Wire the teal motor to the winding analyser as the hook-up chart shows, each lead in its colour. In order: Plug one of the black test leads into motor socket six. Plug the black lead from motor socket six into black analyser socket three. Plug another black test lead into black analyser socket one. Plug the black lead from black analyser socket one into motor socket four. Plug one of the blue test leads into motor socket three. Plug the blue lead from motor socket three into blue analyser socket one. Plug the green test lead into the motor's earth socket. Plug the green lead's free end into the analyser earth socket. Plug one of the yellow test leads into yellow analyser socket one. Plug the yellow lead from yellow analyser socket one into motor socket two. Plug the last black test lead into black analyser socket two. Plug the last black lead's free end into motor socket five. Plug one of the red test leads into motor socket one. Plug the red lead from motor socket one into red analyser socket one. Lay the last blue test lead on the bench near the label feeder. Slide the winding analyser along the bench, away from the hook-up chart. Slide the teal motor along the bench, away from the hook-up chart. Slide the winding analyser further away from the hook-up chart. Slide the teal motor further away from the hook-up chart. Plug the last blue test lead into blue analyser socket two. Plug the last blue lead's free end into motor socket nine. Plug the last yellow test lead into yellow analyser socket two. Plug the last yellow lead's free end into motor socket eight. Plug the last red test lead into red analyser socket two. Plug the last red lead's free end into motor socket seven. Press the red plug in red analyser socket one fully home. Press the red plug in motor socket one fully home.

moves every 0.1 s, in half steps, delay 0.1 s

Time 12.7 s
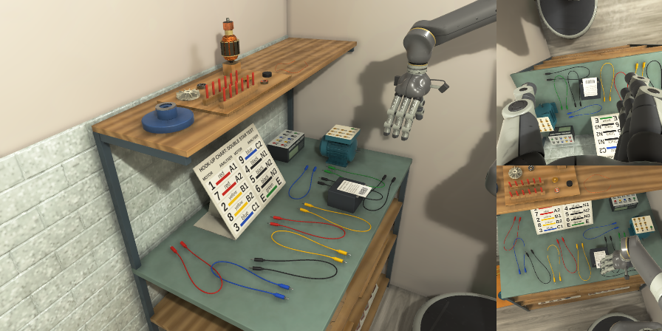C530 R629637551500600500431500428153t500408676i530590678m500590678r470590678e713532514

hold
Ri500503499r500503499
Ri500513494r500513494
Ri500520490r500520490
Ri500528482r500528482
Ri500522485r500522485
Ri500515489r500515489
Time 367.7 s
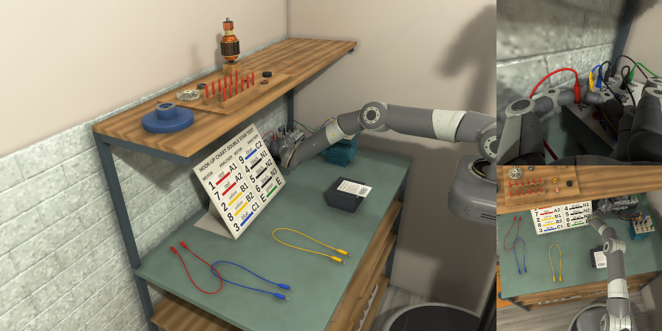C530 R521702667479514597598502521017t500480657i530619662m500520659r470625657e607633564

R497464503t500500501i500503497m500499501r500499501
R500490500t500501501i500503497m500497501r500501500
Ri500503497m500496501r500501499
Ri500504496
Rt500501500
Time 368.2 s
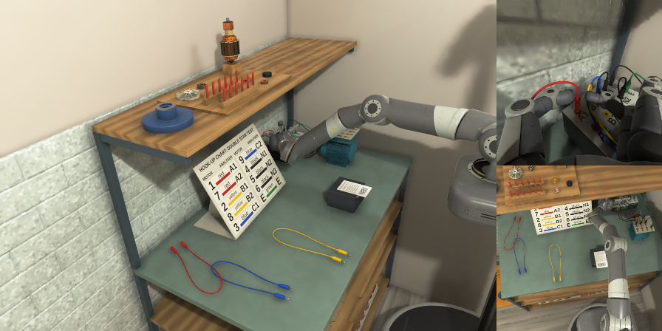C530 R520696667479514597598502521017t500479658i530616664m500519660r470625657e607630564

Ri500506495r500503497
hold
hold
Ri500505496
Ri500505496
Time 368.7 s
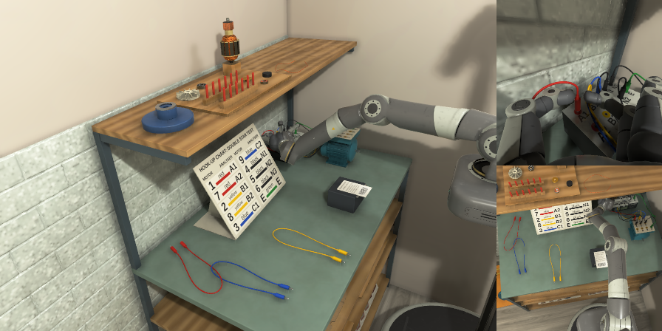C530 R520696667479513597598502521014t500480658i530618663m500517660r470622660e607630564

Ri500505496
Ri500505496
hold
Rt500505500m500495500r500503497
hold
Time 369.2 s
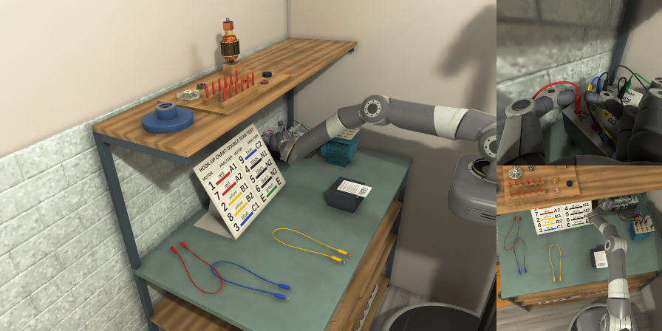C530 R520696667479513597598502521013t500481658i530623658m500517660r470622660e607630564

Rm500495500
Rt500504500m500495500r500503497
Rt500504500m500495500
Rt500504500m500495500
Rt500504500m500495500
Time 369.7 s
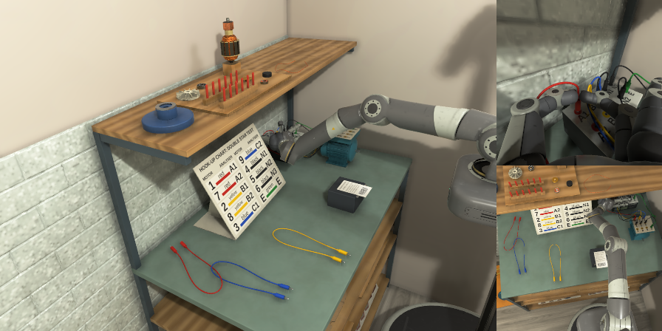C530 R520696667479513597598502521000t500487658i530623659m500509660r470621661e607630564

Rt500500499m500499499
Rt500507496i500499500m500488493r500502498
Rt500513492i500496503m500479486r500498501
Rt500517489i500493506m500473481r500495504
Ri500493505r500494505
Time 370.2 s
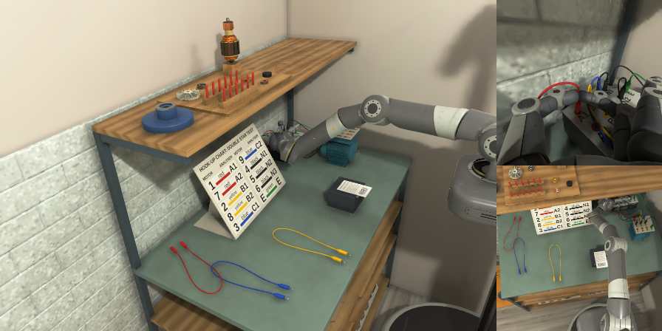C530 R520696667479513597598502521000t500488658i530616665m500508661r470615665e607630564

R499504499t500517488i500495504r500495504
R500512497t500515490i500494504m500477484r500495503
R500520497t500511493i500492505m500482488r500495503
R500528497497500500500t500513492i500495503m500480487
R502534496t500515490i500495503m500478484
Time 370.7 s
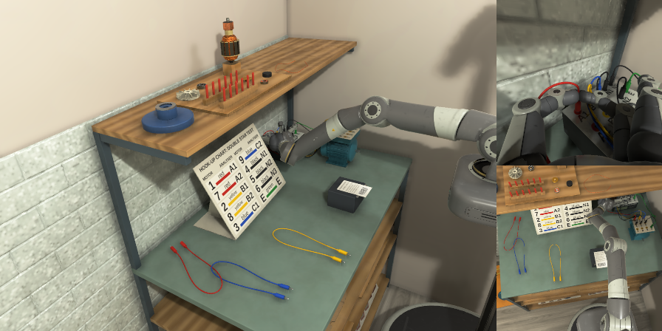C530 R520696667479512597598502521000t500488659i530606671m500508661r470604673e607632564

R500540494t500516489i500496502m500475482
R499542493t500518488i500496502m500473480
R499540493i500497502
Ri500496502
R497538494i500497501
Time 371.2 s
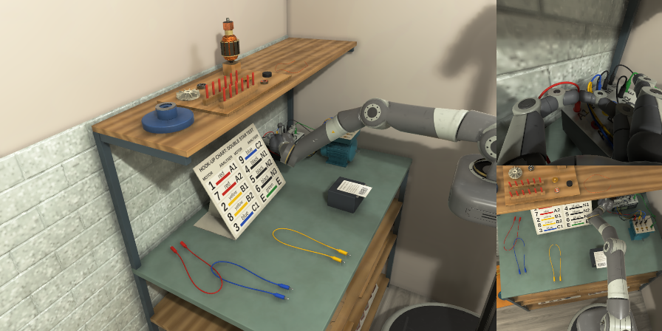C530 R520697667479512597598499521000t500488659i530601674m500508661r470603673e606633564

R497538497i500499500
R499538499i500498500
R503538500i500497501
R504538499
R504534496i500497501
R502524496
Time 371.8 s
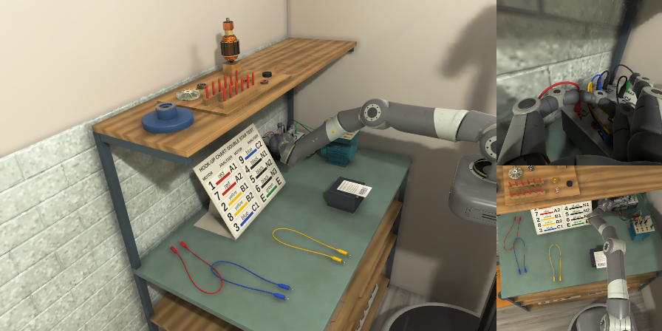C530 R520697667479513597598499521000t500488659i530596675m500508661r470603673e607633564

R499518496
hold
hold
R501510499t500516489i500503499m500476482r500506496
R500502500t500507494i500513493m500488490r500516489
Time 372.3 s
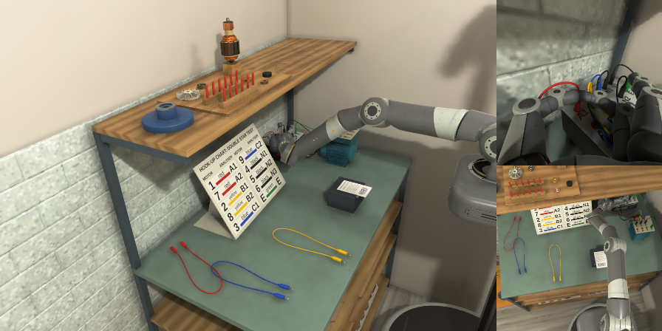C530 R520697667479514597598499521000t500488659i530595676m500507661r470603673e607631564

R501500501t500496499i500525485m500504497r500518487
R503500500t500492500i500521487m500510499
R501494499t500491500i500515490m500511500
R500488500i500510492r500507493
R499490501t500497500m500503501r500506495
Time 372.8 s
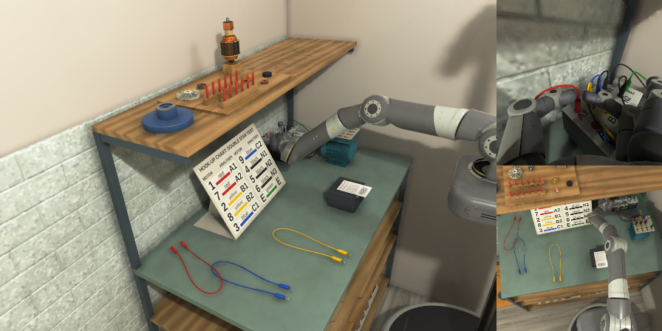C530 R520696667479514597598502521014t500481658i530621660m500518660r470621661e607629564

hold
hold
hold
R500496500t500497500m500502500
R501496501
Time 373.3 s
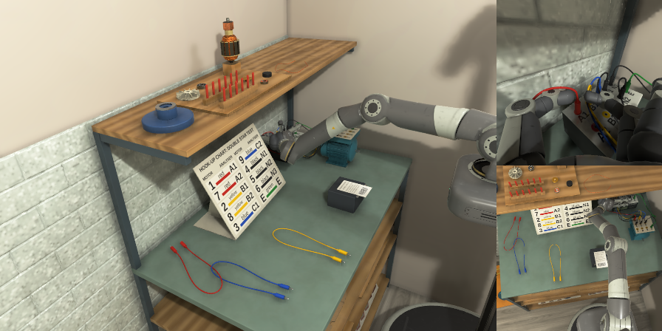C530 R520696667479514597598502521015t500480658i530624657m500518660r470623658e607629564

R501496501t500496500
hold
Rt500497500
R500498497
R503496489
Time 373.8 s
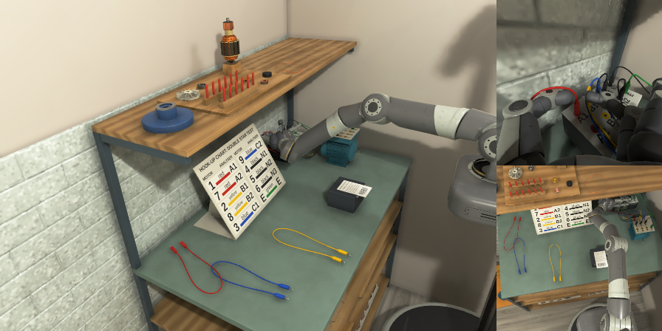C530 R520695667479514597598502521020t500476657i530625657m500520660r470624658e607628565

R504494478
R509488462
R511484449t500500501
R514480435
R517480430t500501501e508450500
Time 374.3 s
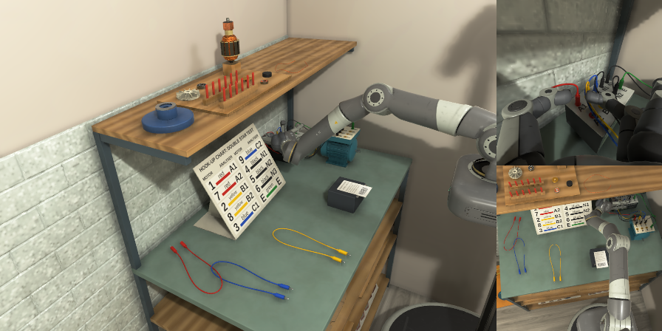C530 R523691655478514597598502522021t500476658i530625657m500520660r470624658e609617565

R519484447493498501500
R524490467484494501500t500501500
R537488466476490500500
R549484455469486502500
R556480443464482503500
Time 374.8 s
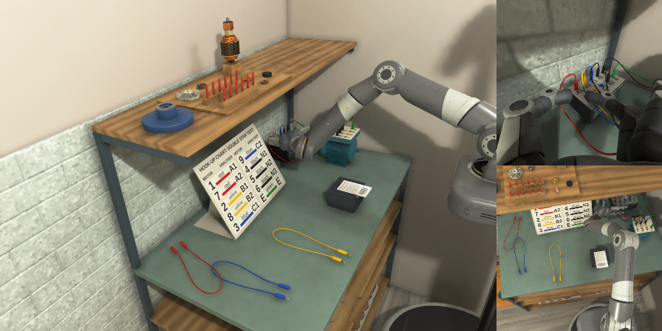C530 R531687642471529591596507528020t500476658i530625657m500520660r470624658e619596568

R557482434463480501500
R551486426462480497500e584406496
R542488418462478497500
R530492418463476496500
R520496419465472494500
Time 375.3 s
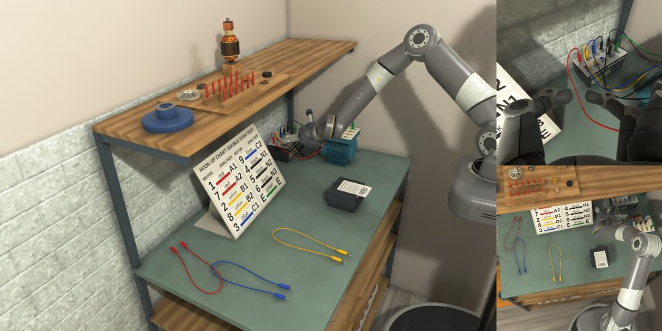C530 R544684621455557569589518543020t500477658i530625657m500520660r470624658e641572566

R509498418468470494500
R501500418471466495500
R489504415471464495500r500502498
R487506417473466495500r500502497
R488504446483478496500
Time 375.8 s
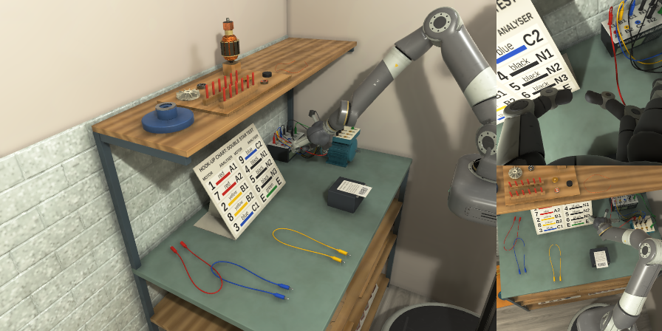C530 R543685600443573539575526560020t500477658i530625657m500520660r470624657e649563562

Rr500503497
Rr500500499
Rr500500499
Rr500499499
R497502494r500500499
R489506464490494501500r500500498
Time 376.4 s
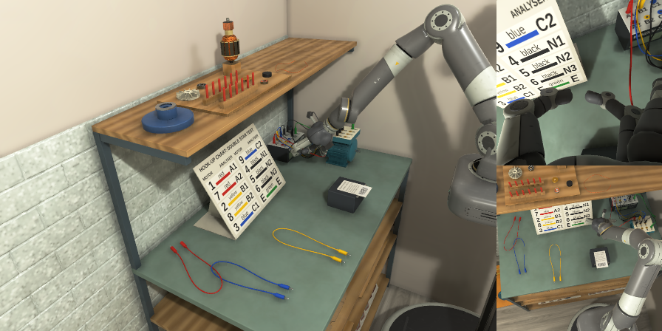C530 R543685596442575531571527565020t500477658i530625657m500520660r470625656e649561560

R478510425482478498500r500500497
R467512400479470495500r500501497
R457516385478470493500r500499499
R454520376478474493500r500496502
R454518376479478495500r500494504
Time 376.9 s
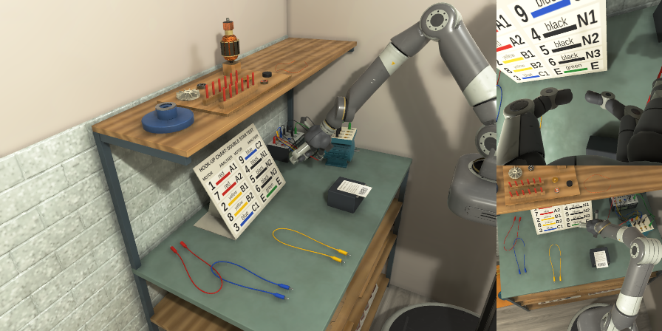C530 R538687580442581509554530579020t500477658i530625657m500520660r470633648e640558551

R456520372480482494500r500492507
R455520368482486492500r500489510
R449520365485488492500r500487512
R451526358485492492500r500486513
R454524358488496492500r500484515
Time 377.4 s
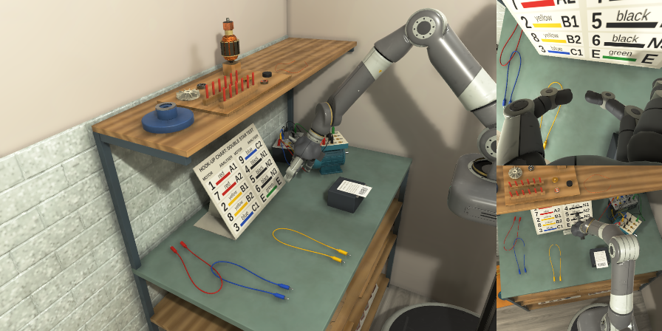C530 R527691553451586489533530589020t500477658i530625657m500520660r470638642e624558537

R453522364489496491500r500483516
R459524361489500488500r500482516
R465522358492502488500r500483514
R466524357493502490500r500482515
R469524357495504488500r500480516
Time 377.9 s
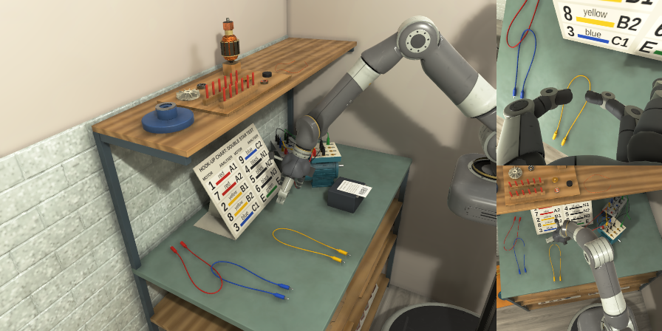C530 R518695522465593486526524594020t500477658i530625657m500520660r470634647e608561511

R475522360496508487500r500480516
R480524363498510486500r500480516
R485522362499510484500r500479516
R488524354501514483500r500477518
R491528348502518482500r500476519
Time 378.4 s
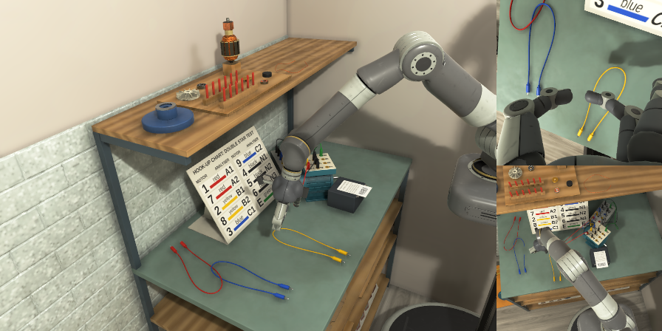C530 R515699495481598493529512595020t500477658i530625657m500520660r470631650e601568484

R495534347504520480500r500474520
R499542354504522480500r500472521
R503552361505524482500r500470523
R503556388506522489500r500468524
R503554424504518496500r500468523
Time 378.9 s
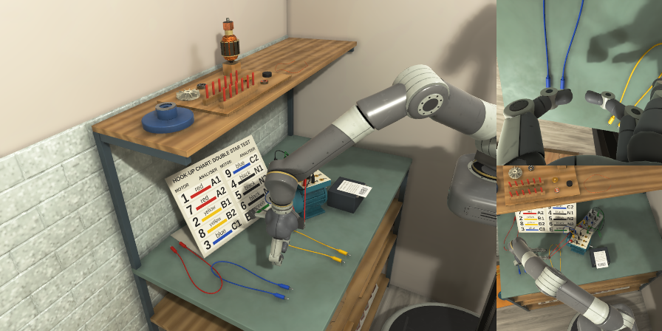C530 R515708466501600503537496593020t500477658i530625657m500520660r470631650e596586463

R502540452r500467524
Rr500466524
R501512469r500465525
Rr500464525
Rr500462526
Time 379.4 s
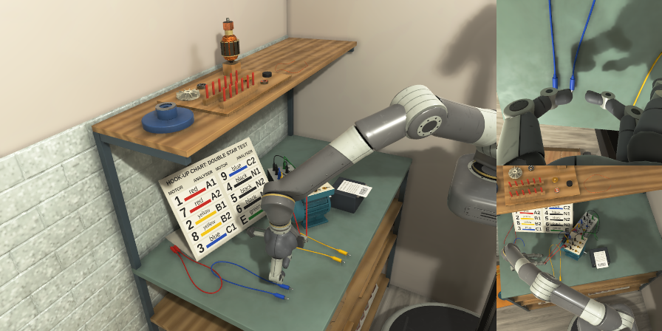C530 R515713462504600506538493592020t500477658i530625657m500520660r470630651e595590460

Rr500461527
R501510469498514504500r500459528
Rr500458528
R490520471r500457529
R467542476r500455530
